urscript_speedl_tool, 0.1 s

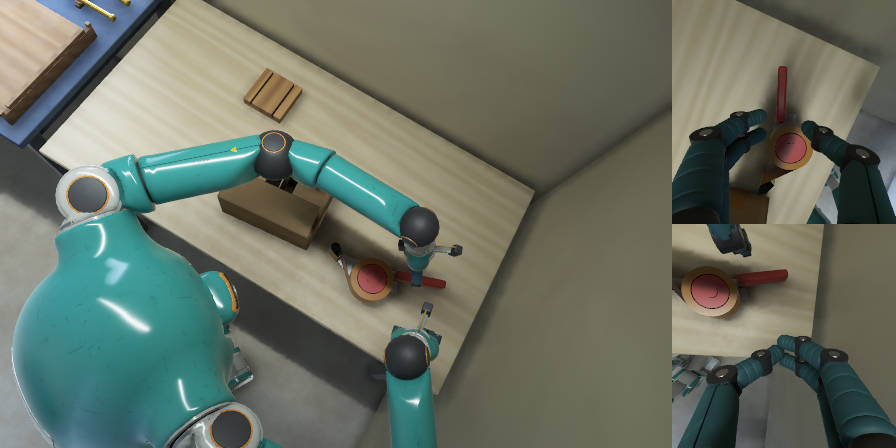R 283 1008 82, 35 91 22, 90 -27 -34, 0, tips 0 -8 143, 12 1 145, -12 1 145. L 299 1035 242, 27 96 -6, -19 -1 -98, 38, tips 0 28 145, 12 -27 147, -12 -27 146. Base. Camera 1991, 10 95 30, 99 -11 0

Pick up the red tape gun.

speedl(in_tool([0.000, 0.000, 0.000, 0.00, 0.00, 0.00]), a=5) # right
rq_move(255) # right
set_thumb([0.000, 0.000, 0.000]) # right
set_index([0.000, 0.000, 0.000]) # right
set_middle([0.000, 0.000, 0.000]) # right
speedl(in_tool([-0.058, -0.017, 0.181, 0.00, 0.00, 0.00]), a=5) # left
rq_move(191) # left
set_thumb([0.000, -0.078, -0.020]) # left
set_index([0.000, 0.058, -0.010]) # left
set_middle([0.000, 0.058, -0.010]) # left
set_base([0.000, 0.000, 0.00])
